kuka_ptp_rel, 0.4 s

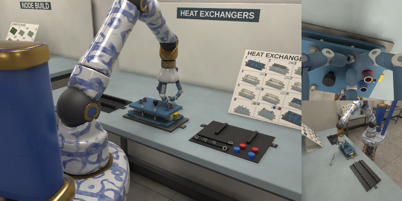R joints 25 34 11 91 -7 55 118, 542 -143 75, 0 1 -100, -64 -77 0, 18, tips 0 -17 132, 14 8 132, -15 8 132. Torso joints 503. Base. Camera -546 -354 496, 91 24 -35, 25 -97 -1

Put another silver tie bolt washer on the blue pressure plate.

PTP_REL {A1 0.00, A2 -0.33, A3 -0.02, A4 -0.45, A5 0.14, A6 0.77, A7 -0.13}
GRIP(18.2)
